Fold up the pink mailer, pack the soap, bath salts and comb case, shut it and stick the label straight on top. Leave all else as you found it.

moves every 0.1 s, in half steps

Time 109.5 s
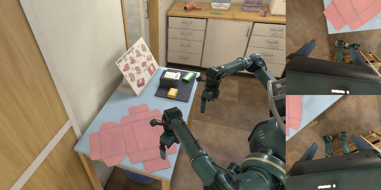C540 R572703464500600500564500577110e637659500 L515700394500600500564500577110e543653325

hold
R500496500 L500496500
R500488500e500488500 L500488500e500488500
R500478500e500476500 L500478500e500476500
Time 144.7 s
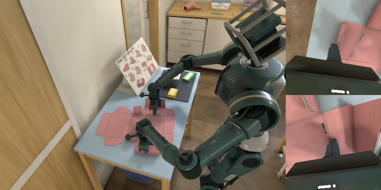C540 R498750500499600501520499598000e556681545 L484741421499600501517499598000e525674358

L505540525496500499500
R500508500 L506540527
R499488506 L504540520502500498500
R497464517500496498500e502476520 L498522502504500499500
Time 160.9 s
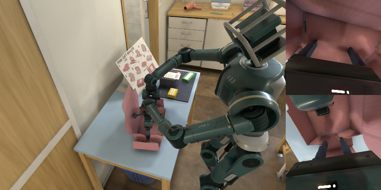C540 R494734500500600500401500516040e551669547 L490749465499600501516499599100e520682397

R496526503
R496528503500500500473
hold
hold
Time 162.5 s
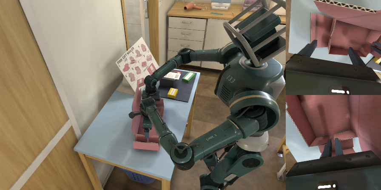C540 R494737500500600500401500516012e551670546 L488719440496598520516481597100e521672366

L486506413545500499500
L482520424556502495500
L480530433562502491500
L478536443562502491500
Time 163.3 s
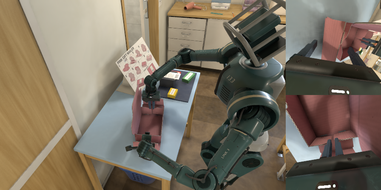C540 R494737500500600500401500515011e551670546 L485737433501574568516433573100e540684345

L509508555e481506526
L505468546
L503452542504500499500
L507458545510500498491
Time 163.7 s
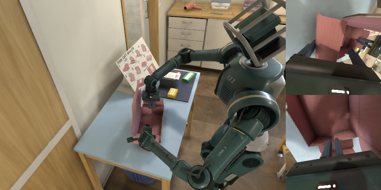C540 R494737500500600500401500516011e551670546 L487731443501572569515432571100e536684349

L507468544520500496500
L506480538528502496487
L502496522
R500510500 L500506508504500499485
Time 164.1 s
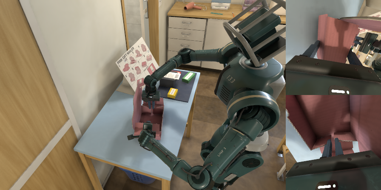C540 R493736500499600500401499516011e551670546 L487728448503564577514423563081e537687351

L500510500496500501500
L499512496494500501490
L499514496490500502490
L500516500482500502490
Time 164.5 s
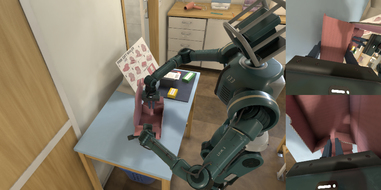C540 R493737500499600500401499516012e551670546 L487730447501569572514429569067e536686351

L500516502466500505490
L498516502453500508490
L496518501445498511490
L496518499444494516500
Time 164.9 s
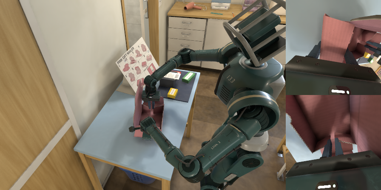C540 R493737500499600500401499516011e551670546 L487735448496590543517458589066e529682358

L495518497448492523500
R502508500 L493518495455492530500e472484544
L493518493466494533500
L494522491473496536500
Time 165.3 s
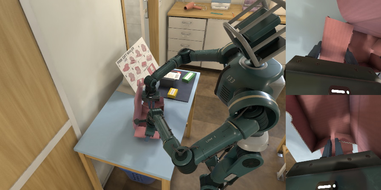C540 R493737500499600500401499516011e551670546 L486738447473595516516488598067e523679366

L496524491479496537500
L496524489483498538500
L496522489492500538500
L498520488497502533500
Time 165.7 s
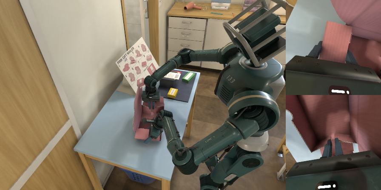C540 R494737500500600500401500516011e551670546 L484741445448585509514498599066e524682367

L500520488498504519500
L502526489
L504530491
L504534491
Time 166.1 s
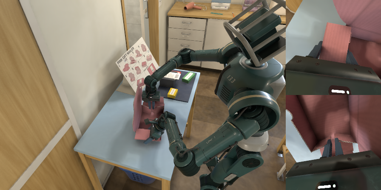C540 R494737500499600500401499516011e551670546 L484741445443581510514498599065e526683366

hold
hold
hold
R500508500 L508522500498504488517
R500510500 L510508510498504478500
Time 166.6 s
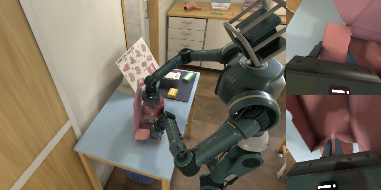C540 R494737500499600500401499516011e551670546 L484742444445583510514498599068e526683366

L511488522501506473500e484480513
R501510504 L508466529506506470521e482472512
L510470529511506465500e487478509
R500512502 L510480529516506460500
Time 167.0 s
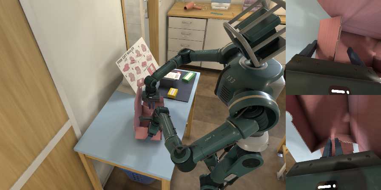C540 R494737500499600500401499515011e551670546 L487738450466593515517491598098e523679369

L508482529520506457500
L508482527523508461500
R500510502 L506480521531508471500
L505482513539504482500
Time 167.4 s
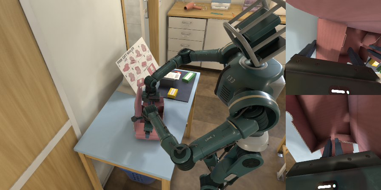C540 R494737500499600500401499516011e551670546 L488733455493594533517469593098e523679368

L502482510545502489503
L502480508545504493494
L500484500545504493500
L501488496545502493500
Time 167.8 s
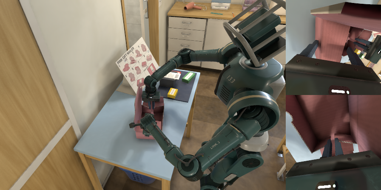C540 R494737500499600500401499516011e551670546 L489728456501578562516439577093e529684359

L498494492542500494500
L499496494532502496500
L497498496518502498500
L498500500506500499500
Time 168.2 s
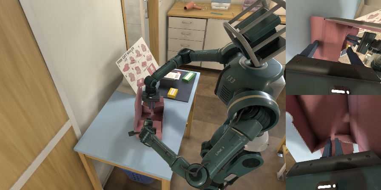C540 R494737500499600500401499515011e551670546 L488727454504562579514422561093e535689354

hold
hold
R501512504 L505506503498496500489
R501514504 L509510502496494501476
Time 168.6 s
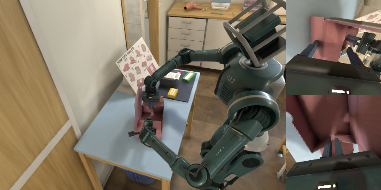C540 R494737500499600500401499515011e551670546 L489727454502562579513422561089e536689354

L506512501494496501500e499492494
R500514502 L501514496494498501476
L497514496490500500500
L498516498482500502487
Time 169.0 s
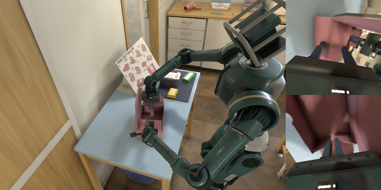C540 R493737500499600500401499515011e551670546 L490730453501566575513426566057e535687353

L498516502466500503500
L499516506452498506494
L497520505443496510500
L496518503446494513500
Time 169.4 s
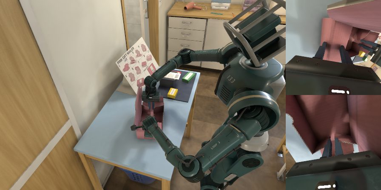C540 R493737500499600500401499516011e551670546 L489733453496587550514451586044e527682361

L496512501466496511500
L496506501487498505500
hold
hold
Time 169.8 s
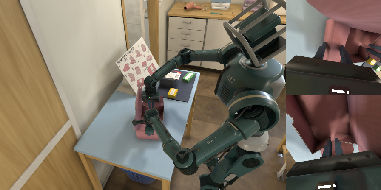C540 R493737500499600500401499515011e551670546 L489735454491593536515466593044e524680366

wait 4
L498502498
hold
hold
hold
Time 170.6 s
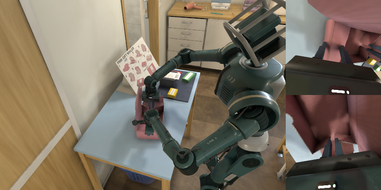C540 R493737500499600500401499515011e551670546 L489735453491593536515466593044e524680365

L498512500478496513494
L498518498462492524486
R503514504 L498518498466492532500
L495522495474492534490
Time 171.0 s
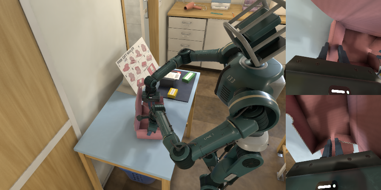C540 R493737500499600500401499515011e551670546 L488738452472595514513490599028e522680372

L494524493483494536490e498506519
L493526493487496537486
L492524491495498534500
L492528489500500529500
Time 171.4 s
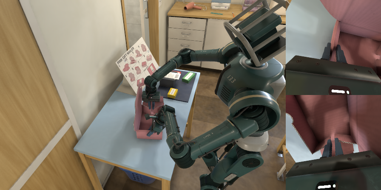C540 R493737500498600500401499516011e551670546 L488740451447585507512499599017e522681374

L494530489500500518500
L495530487
L496528489
L496526489497498496494
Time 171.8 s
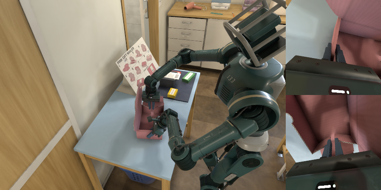C540 R493737500499600500401499516011e551670546 L487744451443581508512499599015e524684373

hold
hold
hold
hold
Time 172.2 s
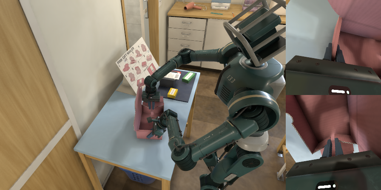C540 R493737500499600500401499516011e551670546 L487745450443582508512499599011e524684373

hold
hold
hold
hold
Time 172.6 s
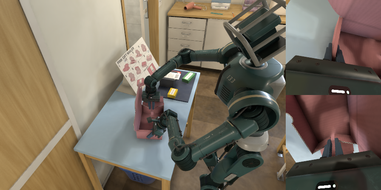C540 R493737500499600500401499516011e551670546 L487745450443582508512499599010e524684373

hold
hold
hold
hold
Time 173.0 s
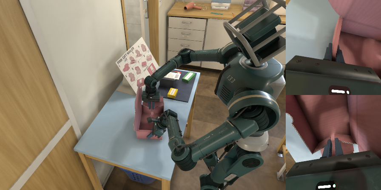C540 R493737500499600500401499516011e551670546 L487745450443582508512499599010e524684373

hold
hold
L499510494
L499518494
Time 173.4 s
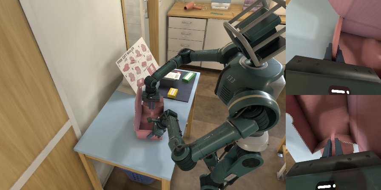C540 R493737500499600500401499516011e551670546 L487745450443582508512499599010e524684373

L499528496
L500534498
L500538498
L500538498
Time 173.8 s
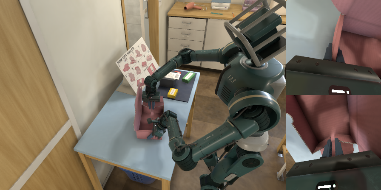C540 R493737500498600500401498516011e551670546 L487747450444582507512499599010e524685373

L500532498
L498524498498500502500
L498516498
L496514501
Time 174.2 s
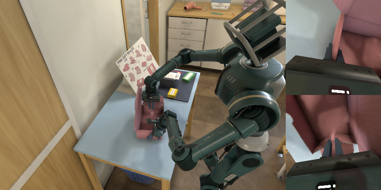C540 R493737500499600500401499516011e551670546 L487747450445583507512499599010e524685373

L496514501
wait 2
R504492507
R507468513
R506442519
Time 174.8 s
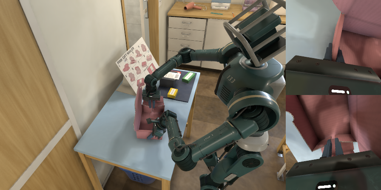C540 R495734501500600500401500516012e552669548 L487747450445583507512499599010e524686373

R504430522500506500540
R504452520496528499540
R505480515489552496540e515492522
R505494515489564494540 Le499502504
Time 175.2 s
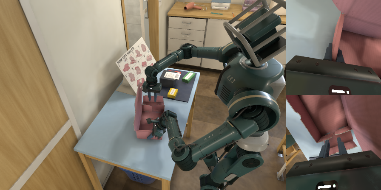C540 R496724505500600496406501535030e555665553 L487747450445583507512499599010e524686373

R503494516489566496540
R505494515487566497540
R505496515487566497540
R503494514487566497540
